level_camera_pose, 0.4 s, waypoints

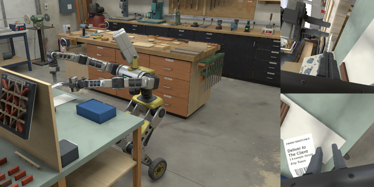R -673 696 1987, 1 100 -1, -17 1 99, 23. L -586 699 1913, -95 11 30, 10 99 -4, 0. Base. Camera 1650, 0 37 93, 100 -1 0
R332674747501600499483501599023 L354675728405511530510599496000 B500500500

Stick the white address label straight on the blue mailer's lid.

R332674747500600499483501599023 B451495617
